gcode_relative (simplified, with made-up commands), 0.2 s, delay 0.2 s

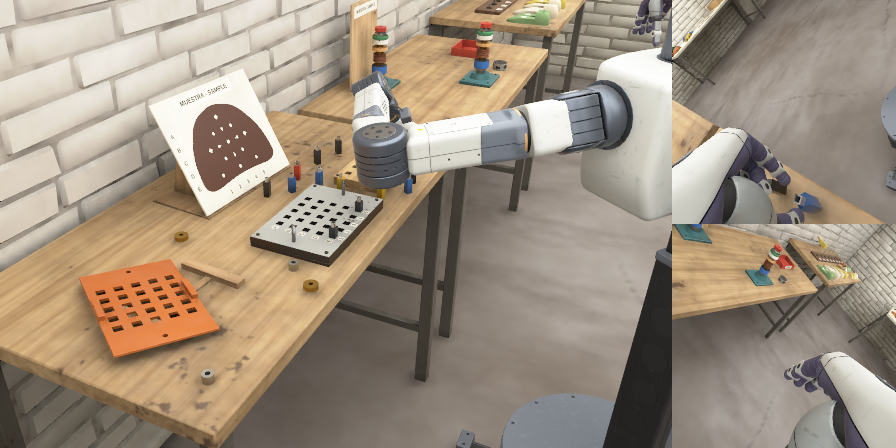R 398 -341 327, 0 0 -100, 88 -48 0, 96, tips 15 -12 123, 21 106 124, 4 106 125, -13 107 122, -28 104 102. L 472 290 71, 0 0 -100, -6 100 0, 14, tips 15 -27 124, 15 -67 126, 6 -44 74, -10 -40 66, -21 -39 60. Base. Camera -732 1107 726, 77 -40 -49, -46 -89 0

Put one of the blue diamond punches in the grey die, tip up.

T2 G91 G1 X0.0 Y-0.4 Z-13.7 A-0.1 B-0.2 C-0.3 S14.1
